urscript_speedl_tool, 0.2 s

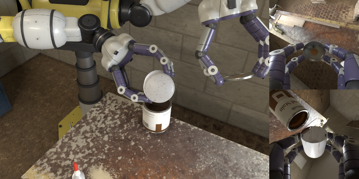R 69 563 696, 72 30 -63, 62 -69 38, 91, tips 30 -58 235, 29 58 235, -29 58 235, -29 -56 234. L 284 442 593, 20 81 -55, -95 29 8, 84, tips 30 55 234, 29 -55 234, -29 -53 234, -29 55 234. Camera 779, -1 64 77, 100 1 0

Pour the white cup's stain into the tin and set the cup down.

speedl(in_tool([0.020, 0.010, -0.012, -0.11, -0.21, -0.25]), a=5) # right
rq_move(159) # right
set_thumb([0.000, 0.000, 0.000]) # right
set_index([0.000, 0.000, 0.000]) # right
set_middle([0.000, 0.000, 0.000]) # right
set_ring([0.000, 0.000, 0.000]) # right
speedl(in_tool([0.000, 0.000, 0.000, 0.00, 0.00, 0.00]), a=5) # left
rq_move(168) # left
set_thumb([0.000, 0.000, 0.000]) # left
set_index([0.000, 0.005, 0.000]) # left
set_middle([0.000, 0.000, 0.000]) # left
set_ring([0.000, 0.000, 0.000]) # left
